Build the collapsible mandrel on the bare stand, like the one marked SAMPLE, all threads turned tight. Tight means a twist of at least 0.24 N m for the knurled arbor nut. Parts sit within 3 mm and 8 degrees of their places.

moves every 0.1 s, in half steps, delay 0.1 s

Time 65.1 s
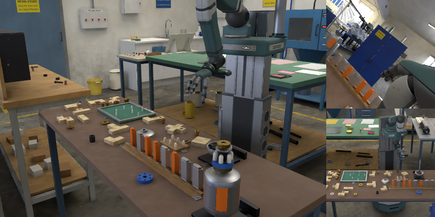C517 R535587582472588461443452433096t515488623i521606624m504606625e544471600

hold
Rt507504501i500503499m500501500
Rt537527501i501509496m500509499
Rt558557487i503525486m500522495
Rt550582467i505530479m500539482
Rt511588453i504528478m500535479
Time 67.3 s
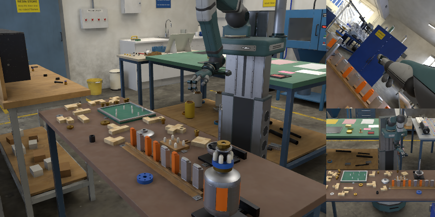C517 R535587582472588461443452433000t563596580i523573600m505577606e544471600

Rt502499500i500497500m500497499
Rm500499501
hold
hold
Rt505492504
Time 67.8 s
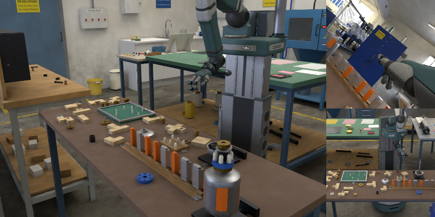C517 R535587582472588461443452433000t564596580i523569599m505571604e544471600

Rt502494503
Rt503493503
Rt522476506
Rt523476505
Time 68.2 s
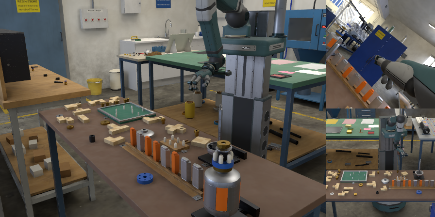C517 R535587582472588461443452433000t568589583i523569599m505571604e544471600

Rt520474505
Rt511476505
Rt509478504
Rt506478504
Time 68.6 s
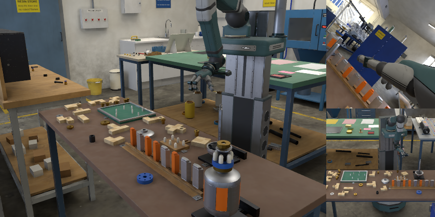C517 R535587582472588461443452433000t592557591i523569599m505571604e544471600

Rt502477505
Rt500474505
Rt499475504
R500498500t499476501
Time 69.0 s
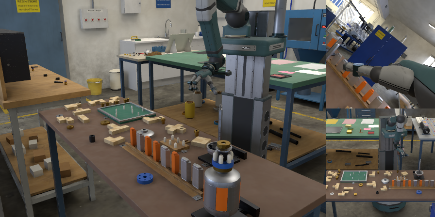C517 R535587582472588461443452433026t596528597i523569599m505571604e544471600

R500486500t498477500
R498476499t495477501
R500482500t494482501
Rt491487504
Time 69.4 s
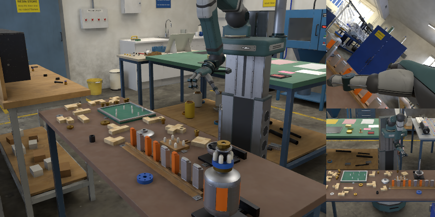C517 R535584582472588461443452433051t593503598i523569599m505571604e545468601

Rt489492507
R498500499t488495508
Rt487497508
Rt488498507
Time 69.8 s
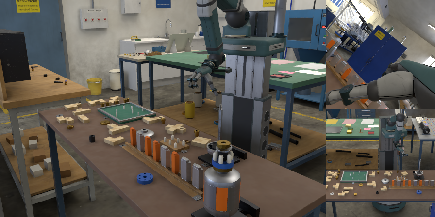C517 R535583582472588461443452433065t579489606i523569599m505571604e545467602

Rt487498507 B499500501
Rt486498506 B492500510
Rt487499505 B480500526
Rt487499505 B466499544
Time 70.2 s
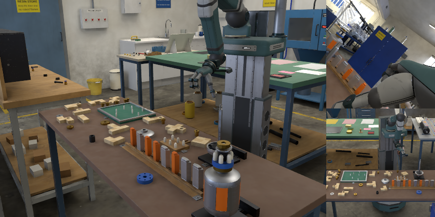C517 R537584582473588461444453432067t562487615i523569599m505571604e547467602

R507496505t485499505 B456498557
Rt485499504 B451497564
R500500500t486500503 B450497565
Rt486500503 B454497558
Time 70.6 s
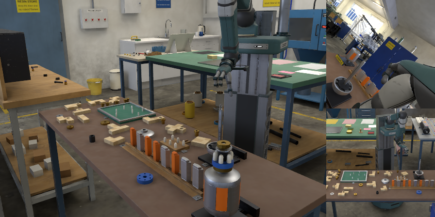C517 R566583588480588457456452424068t544486620i523569599m505571604e569467608

Rt485500502 B463498546
Rt484501502 B475499530
Rt485502501 B490500513
R495502497t488502500 B505500510
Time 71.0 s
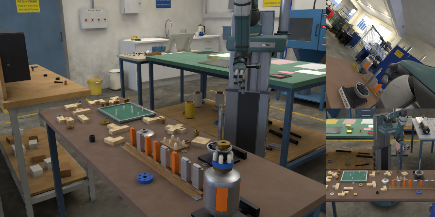C517 R585583596485588454466452419068t525486623i523569599m505571604e588467617

B520500520
R501502496 B534501538
B545502553
B553503563
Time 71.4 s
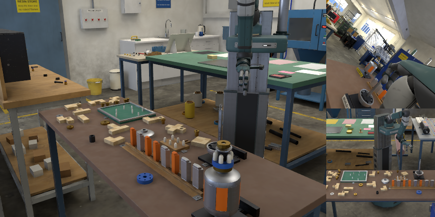C517 R590583584489588453472452417066t516488623i523569599m505571604e590467608

B559503568
R501500498 B563504572
B563504572
B560504568
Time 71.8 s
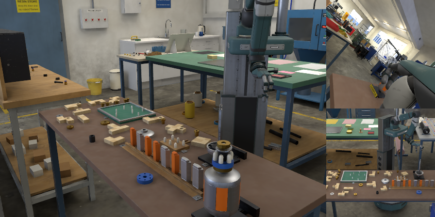C517 R607583555499588452490452413066t516488623i523569599m505571604e602467581

B553503560
B543502550
R499498504 B531501536
B519501521
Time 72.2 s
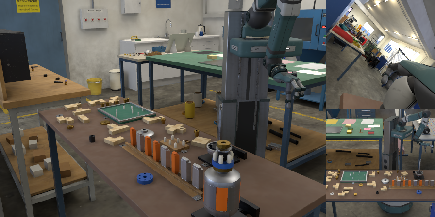C517 R626583534507588453505453412066t516488623i523569599m505571604e618467557

R498498503
R498498503
hold
hold
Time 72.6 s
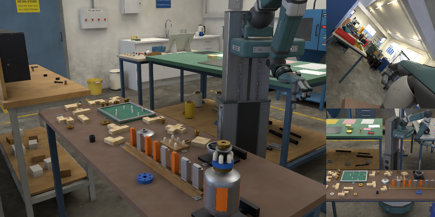C517 R628583532508588453507452412066t516488623i523569599m505571604e622467553

hold
hold
hold
hold
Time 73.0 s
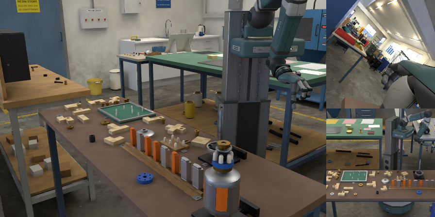C517 R628583532508588453507452412066t516488623i523569599m505571604e622467553

R500506500
R500516500e500516500
R500530500e499530502
R500542500e500542500
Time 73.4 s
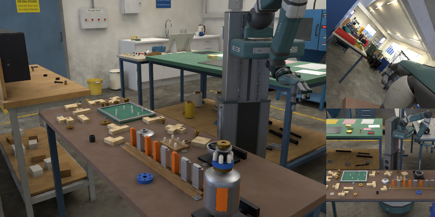C517 R628586532508588453507452412066t516488623i523569599m505571604e622469553

R500552500e501554496
R500552500e501554496
R500544500e500546500
R500540500e499540502
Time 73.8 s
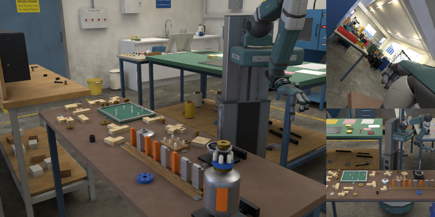C517 R628596532508588453507452412066t516488623i523569599m505571604e622479552

R499542502e500544500
R500542500e500542500
R500540500e500540500
R500538500e499538502
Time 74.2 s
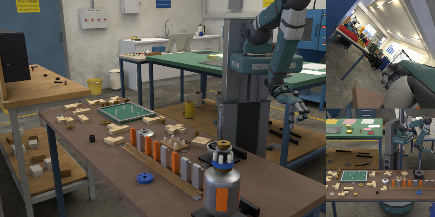C517 R628604532508588453507452412066t516488623i523569599m505571604e622488552

R500540500e500540500
R500540500e500540500
R500540500e500540500
R500532500e499532504
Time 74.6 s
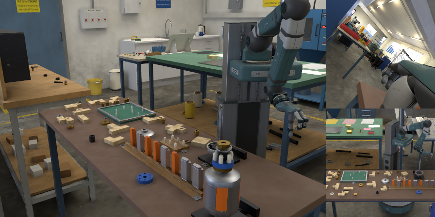C517 R628614532508588453507452412066t516488623i523569599m505571604e622497552

R500520500e499516509
hold
hold
hold
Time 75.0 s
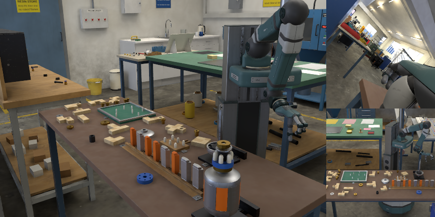C517 R628617532508588453507452412066t516488623i523569599m505571604e622501553

hold
hold
R480496493501506498500
R460490484502514497500
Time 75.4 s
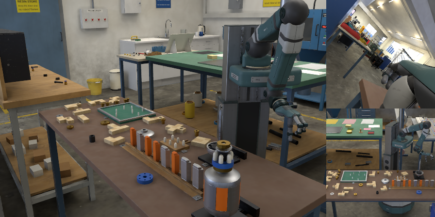C517 R628618532508588453506452412066t516488623i523569599m505571604e622501553

R433480474503524492500
R410472468505532486500
R395468464508540479500
R390466461511546471500
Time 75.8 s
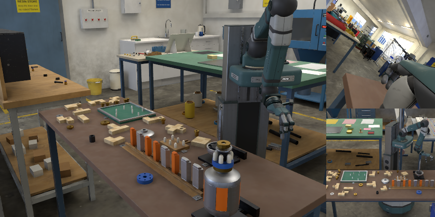C517 R613613526506589454485456412066t516488623i523569599m505571604e611494557

R391466459512548462500
R396466460513550458500
R402466462513550455500
R405466464510552455500
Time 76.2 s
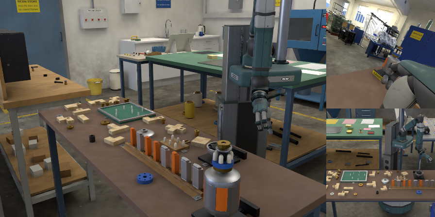C517 R591606517516590459444474421066t516488623i523569599m505571604e599481568

R406466467507552456500
R403466470507554456500
R403466477506554457500
R401464483505554459500
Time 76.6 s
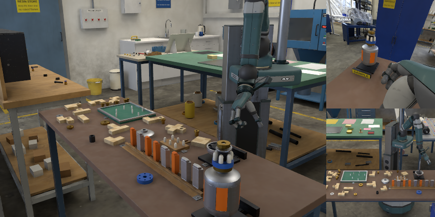C517 R575599511528585455417498444066t516488623i523569599m505571604e593473579

R399464490503556461500
R399466497503556461500
R398466506502558462500
R399466514503558465500
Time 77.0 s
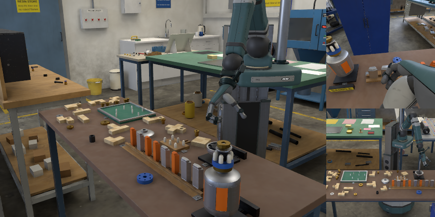C517 R552590507532576443406531487066t516488623i523569599m505571604e588470585

R400466522503560465500
R401466528502560467500
R404468535502560470500
R407470544502562470500
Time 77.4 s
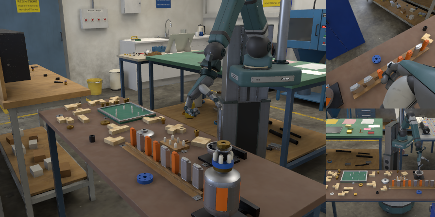C517 R532583511523569431420554528066t516488623i523569599m505571604e583469590

R411472549502564470500
R414472554503562472500
R417474561501562474500
R419476565503564475500
